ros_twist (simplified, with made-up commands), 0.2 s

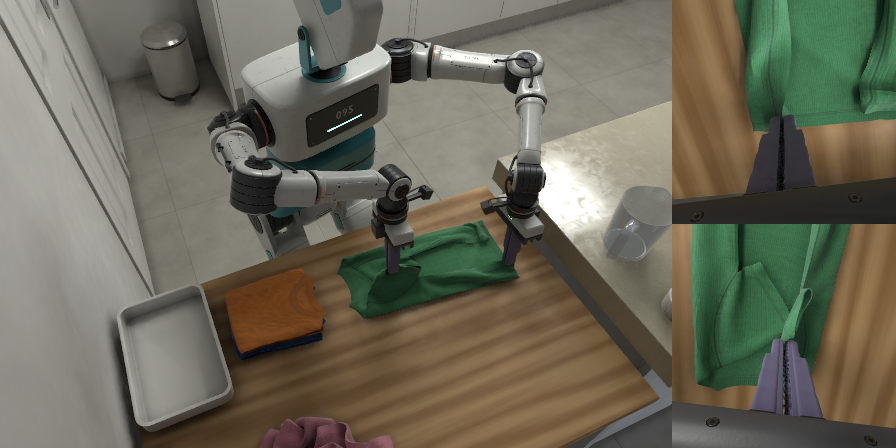R 414 -54 895, 13 -3 -99, 95 -29 13, 3. L 542 225 841, 12 -3 -99, -95 28 -13, 3. Base. Camera 938 -565 1952, -52 35 -78, 58 82 -2

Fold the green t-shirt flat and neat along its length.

right_twist: {linear: {x: -0.074, y: 0.023, z: -0.056}, angular: {x: -0.02, y: -0.03, z: -0.02}}
right_gripper: {position: 0.006}
left_twist: {linear: {x: -0.023, y: 0.011, z: -0.017}, angular: {x: -0.05, y: -0.07, z: 0.00}}
left_gripper: {position: 0.005}
cmd_vel: {linear: {x: 0.000, y: 0.000}, angular: {z: 0.00}}
